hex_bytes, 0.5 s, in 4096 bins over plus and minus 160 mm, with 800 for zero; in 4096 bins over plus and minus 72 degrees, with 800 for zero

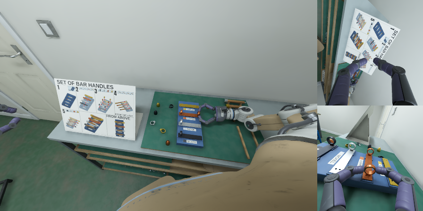R 230 543 412, -96 21 19, 13 -25 96, 24, tips 0 -21 130, 0 19 130. L -439 280 204, 22 67 71, -33 -64 70, 14, tips 0 16 146, 0 -15 147. Base. Head -26 49. Camera 1410, 0 75 66, 100 0 0

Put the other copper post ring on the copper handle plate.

7E57F9806800800800EE38008008008007E47FA8037FE7FC800800800E42800800800800800800800800800800800
